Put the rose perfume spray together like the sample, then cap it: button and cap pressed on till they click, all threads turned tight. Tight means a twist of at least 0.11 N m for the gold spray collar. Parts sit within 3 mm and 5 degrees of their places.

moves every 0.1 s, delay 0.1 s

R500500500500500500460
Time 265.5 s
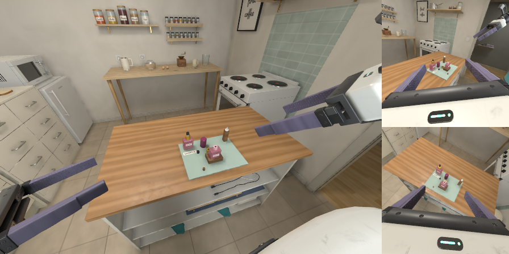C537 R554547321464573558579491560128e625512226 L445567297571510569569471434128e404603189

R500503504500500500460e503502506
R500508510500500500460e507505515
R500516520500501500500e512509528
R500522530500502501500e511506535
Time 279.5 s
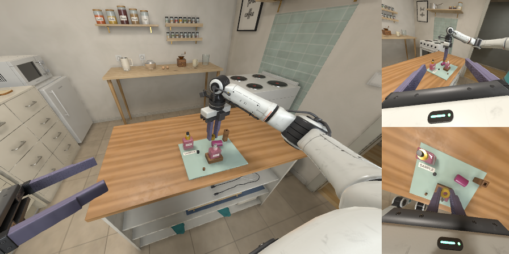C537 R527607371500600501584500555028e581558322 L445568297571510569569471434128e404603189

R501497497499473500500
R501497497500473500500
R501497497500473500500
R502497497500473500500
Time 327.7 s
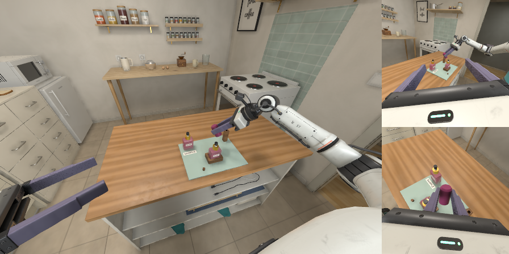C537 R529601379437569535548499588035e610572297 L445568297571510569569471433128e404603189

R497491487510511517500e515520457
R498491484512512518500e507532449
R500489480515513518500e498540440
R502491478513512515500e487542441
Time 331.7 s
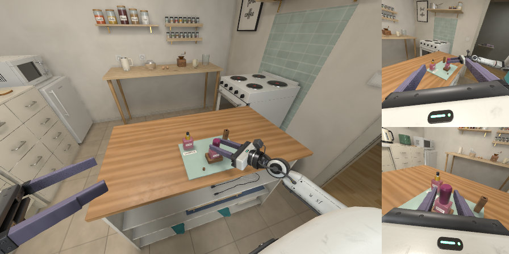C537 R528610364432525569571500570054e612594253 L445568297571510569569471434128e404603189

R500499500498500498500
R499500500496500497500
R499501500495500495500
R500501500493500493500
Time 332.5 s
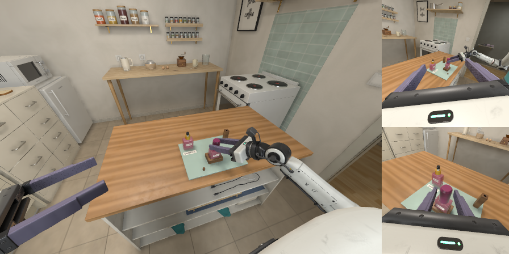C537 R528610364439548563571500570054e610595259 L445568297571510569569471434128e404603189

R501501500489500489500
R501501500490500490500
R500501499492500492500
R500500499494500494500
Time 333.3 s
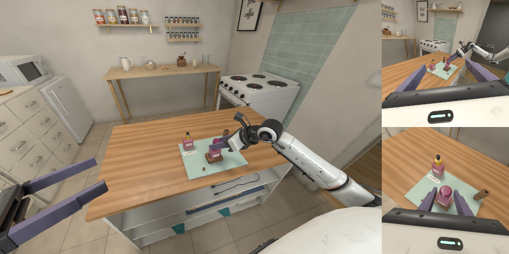C537 R529611364451572550572500570054e611587279 L445568297571510569569471434128e404603189

hold
R500500500500500500460
R500500500500500500460
R499500500500500500460
R499500500500500500460
R500500500500500500490
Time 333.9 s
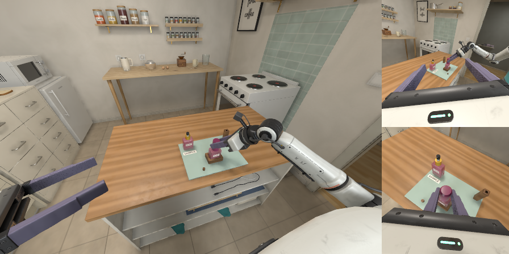C537 R528611364451572550572500570035e611587279 L445568297571510569569471434128e404603189

R500500500500499500490
R500500500500499500490
hold
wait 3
R500504500
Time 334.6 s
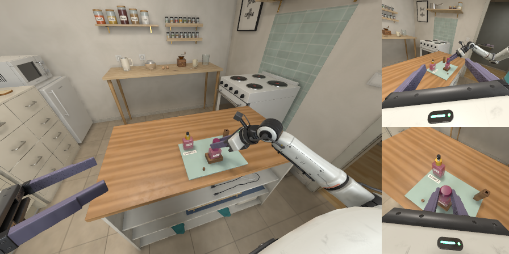C537 R529611364451572549571500570035e611587279 L445568297571510569569471434128e404603189

R500507500
R500511500
R500513500
R500513500
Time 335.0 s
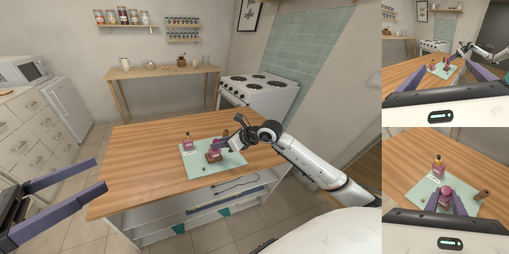C536 R529611363451571550571500570035e611587278 L445567296572510569569471433128e403603189

R500513500
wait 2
R500508500
R500503500
R500499500
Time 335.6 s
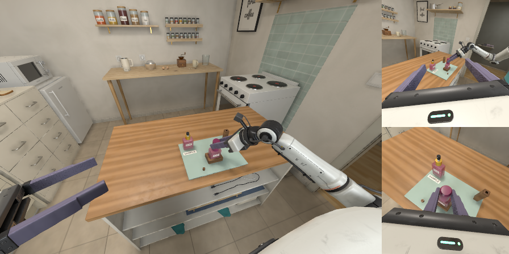C537 R528611364450571550571500570035e611588279 L445568297571510569569471434128e404603189

R500496500
R500495500
hold
hold
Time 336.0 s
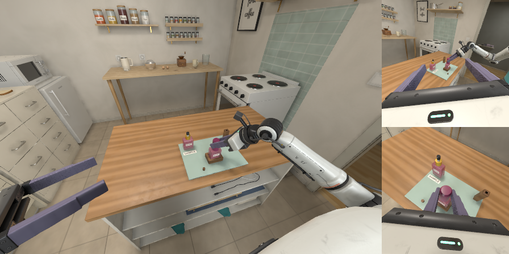C537 R528610364451572549571500570035e611587280 L445567297571510569569471434128e404603188

hold
R500502499
R500504499
hold
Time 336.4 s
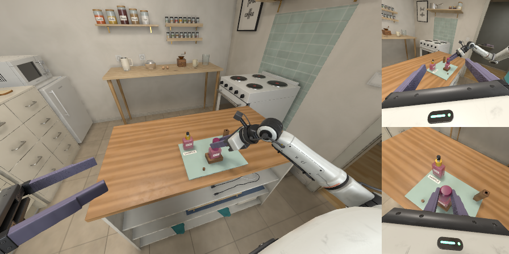C537 R528611364451572550571500570035e611587280 L445568297571510569569471434128e404603189

hold
hold
R501500500500500500530
hold
hold
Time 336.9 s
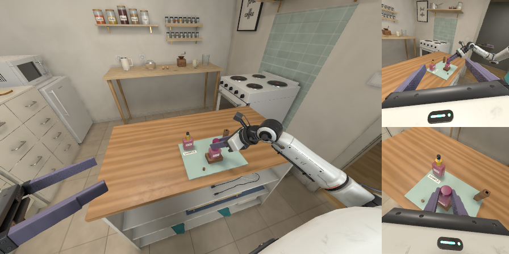C537 R528611364451571550571500570035e611587279 L445568297571510569569471434128e404603189

R500500500
hold
hold
hold
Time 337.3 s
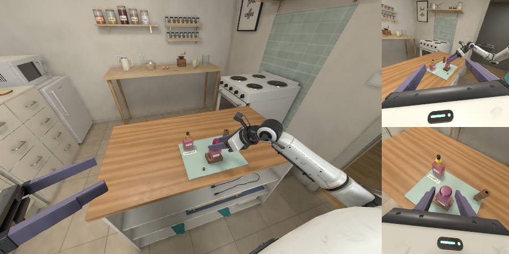C537 R528611364451571550571500570065e611587279 L445568297571510569569471434128e404603189

hold
R501497499
R502491498
R504482496
R505472494
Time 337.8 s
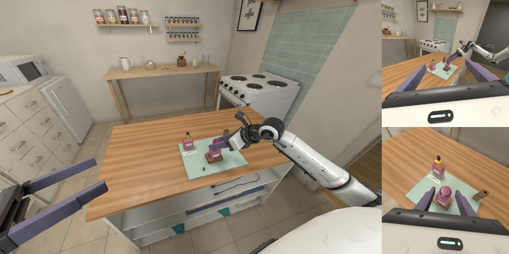C537 R529609363451572550571500570065e612586279 L445568297571510569569471434128e404603189

R508464492
R510459490
R511460489
R510464489
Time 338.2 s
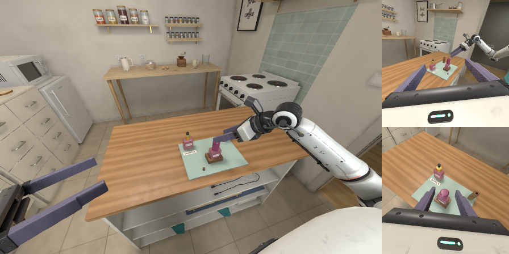C537 R533592359451571550571500570065e615580281 L445568297571510569569471434128e404603189

R509470491
R507477493
R505485495
R503492497
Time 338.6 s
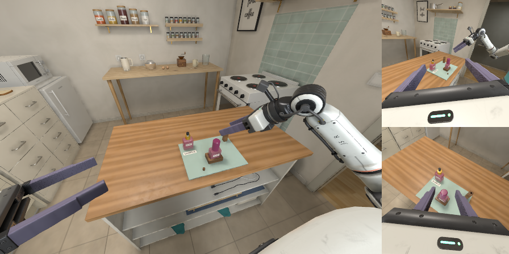C537 R537580356451571550571500570065e618575283 L445568297571510569569471434128e404603189

R501496499
hold
hold
hold
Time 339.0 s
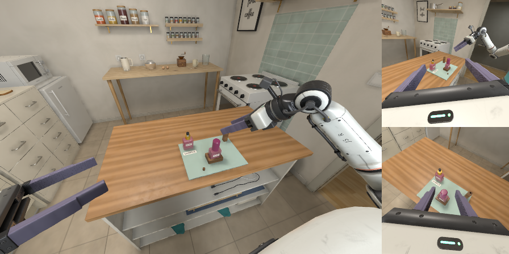C537 R537579355451572550571500570065e618574283 L445568297571510569569471434128e404603189

hold
hold
hold
hold
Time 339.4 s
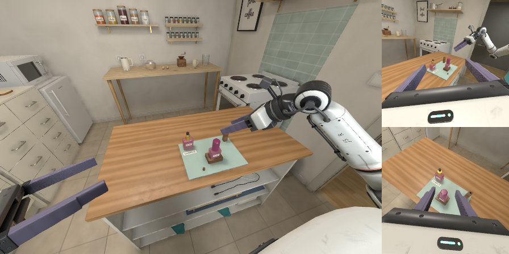C537 R537579355451572550571500570065e618574283 L445568297571510569569471434128e404603189

hold
hold
hold
hold
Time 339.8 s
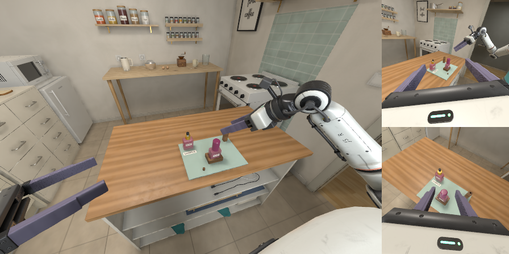C537 R537579355451572550571500570065e618574283 L445568297571510569569471434128e404603189

done
